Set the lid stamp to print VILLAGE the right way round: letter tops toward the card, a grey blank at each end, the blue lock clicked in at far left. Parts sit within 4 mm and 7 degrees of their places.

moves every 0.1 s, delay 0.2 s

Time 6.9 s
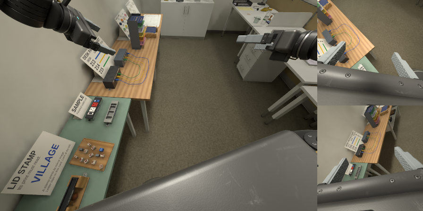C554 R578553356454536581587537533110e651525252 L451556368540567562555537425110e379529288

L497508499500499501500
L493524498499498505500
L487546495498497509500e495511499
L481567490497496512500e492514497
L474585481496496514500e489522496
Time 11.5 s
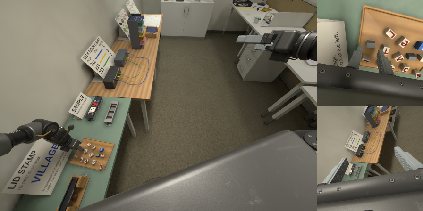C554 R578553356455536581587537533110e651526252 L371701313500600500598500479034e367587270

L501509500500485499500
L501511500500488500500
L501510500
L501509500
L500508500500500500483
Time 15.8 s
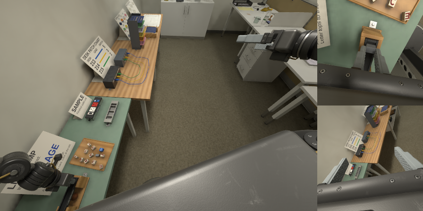C554 R578553356455536581587537532110e651525252 L388685266500600500600500491021e348575239

L501506501
L501505502
L500503503
L500502503
hold
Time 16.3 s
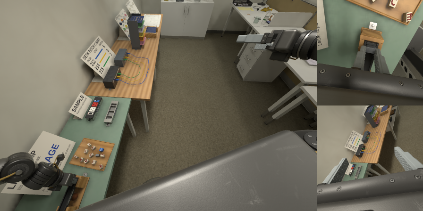C554 R578553356455536581587537532110e651525252 L388687267500600500600500491021e348577240

hold
hold
L500502501500500499513
hold
hold
hold
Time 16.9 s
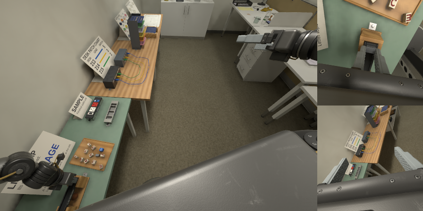C554 R578553356454536581587537533110e651525252 L388687267500600500600500491022e348577241

hold
hold
L500498500
L500496500
L499492500e499493502
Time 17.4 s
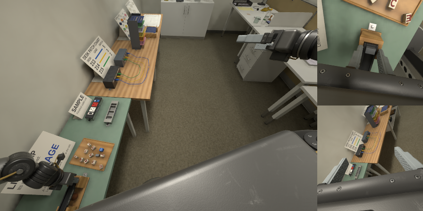C554 R578553356454536581587537532110e651525252 L388688268500600500600500491034e349578241

L499488500501499501500
L499488504505498505500
L499491510512496511500
L498494519519492515500
L498496528524488515500
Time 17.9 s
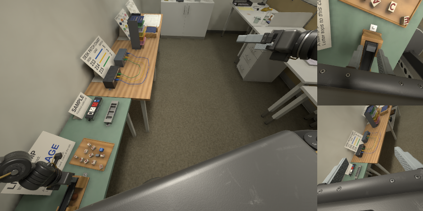C554 R578553356455536581587537532110e651525252 L388683269496600505600505493034e348575240

L499497534522485510500
L500499535516484502500
L502501536511484495500
L503505536508483491500
L503511535505483489500e508505517
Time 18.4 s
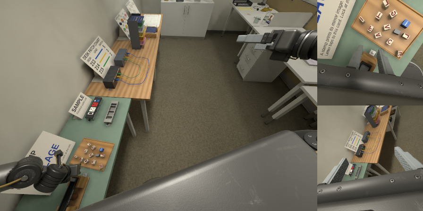C554 R578553356454536581587537533110e651525252 L388682284476591533596518521034e350582242

L503519534501484488500
L504528531494484486500
L506534525484485484500
L506532517478488484500
L505526509479492487500
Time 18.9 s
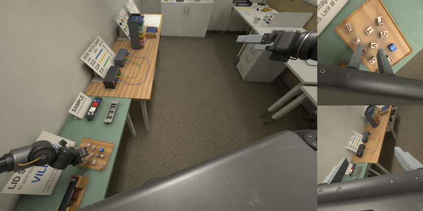C554 R578553356455536581587537532110e651525252 L390692301486595527587499549034e356586251

L504518503485495492500
L502510500
L500504500498500499500
hold
hold
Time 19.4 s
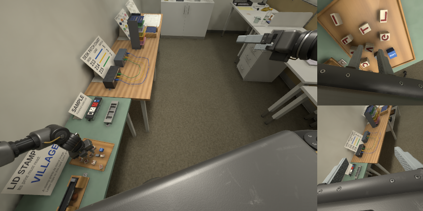C554 R578553356455536581587537532110e651525252 L392702305500600500581500559034e366592265

hold
L500506500
L500512499500501500500
L500513499
L500510500500501500483
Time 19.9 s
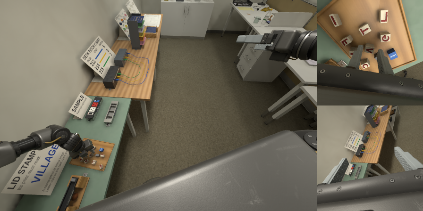C554 R578553356454536581587537532110e651525252 L391704305500600500581500558034e367592265

hold
hold
hold
hold
hold
